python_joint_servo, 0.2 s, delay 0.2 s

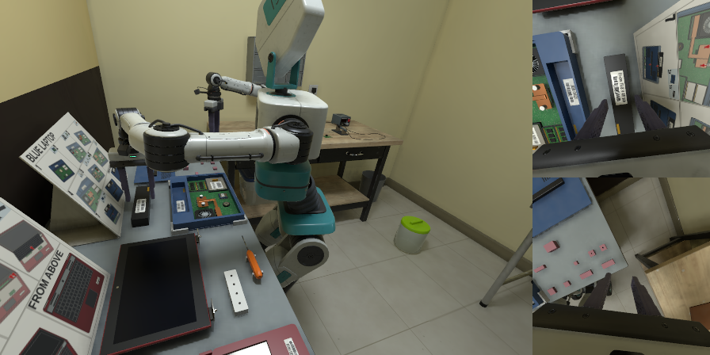R joints 94 86 -81 117 -83 102 -132, 349 -410 118, 0 0 -100, -28 -96 0, 47. L joints 93 28 -94 84 -87 88 -15, 517 132 50, 0 0 -100, 95 32 0, 62. Torso joints 280. Base. Camera 165 865 512, -8 -89 -45, -100 4 9
right.servo_j([1.648, 1.500, -1.406, 2.045, -1.451, 1.785, -2.297])
right.gripper.move(0.047)
left.servo_j([1.623, 0.491, -1.638, 1.473, -1.521, 1.531, -0.270])
left.gripper.move(0.062)
torso.move(0.280)
base.move(0.000, 0.000, 0.000)

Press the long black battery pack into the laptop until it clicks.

left.servo_j([1.601, 0.493, -1.648, 1.475, -1.539, 1.506, -0.269])
